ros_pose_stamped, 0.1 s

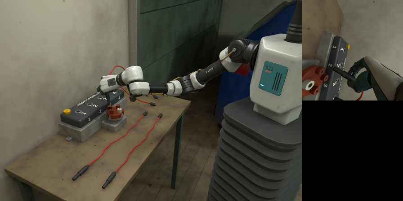R 452 -615 1042, -18 -76 -63, 97 -23 1, 12, tips 15 32 125, 24 58 126, 6 59 125, -10 42 56, -22 42 51. Base. Camera 874 400 1567, -50 -73 -47, -83 56 3
pose: {position: {x: 0.4517, y: -0.6149, z: 1.0423}, orientation: {x: 0.711, y: 0.557, z: -0.335, w: 0.269}}
gripper: {position: 0.0121}
thumb: {thumb_x: 0.0147, thumb_y: 0.0316, thumb_z: 0.1245}
index: {index_x: 0.0241, index_y: 0.0579, index_z: 0.1257}
middle: {middle_x: 0.0063, middle_y: 0.0594, middle_z: 0.1251}
ring: {ring_x: -0.0099, ring_y: 0.0425, ring_z: 0.0560}
little: {little_x: -0.0219, little_y: 0.0415, little_z: 0.0509}
base: {forward: 0.0000, left: 0.0000, turn_left: 0.000}

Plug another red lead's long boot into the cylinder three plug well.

pose: {position: {x: 0.4485, y: -0.6429, z: 1.0487}, orientation: {x: 0.656, y: 0.574, z: -0.360, w: 0.334}}
gripper: {position: 0.0000}
thumb: {thumb_x: 0.0185, thumb_y: 0.0546, thumb_z: 0.1165}
index: {index_x: 0.0213, index_y: 0.0445, index_z: 0.1204}
middle: {middle_x: 0.0055, middle_y: 0.0515, middle_z: 0.1212}
ring: {ring_x: -0.0100, ring_y: 0.0427, ring_z: 0.0560}
little: {little_x: -0.0213, little_y: 0.0417, little_z: 0.0515}
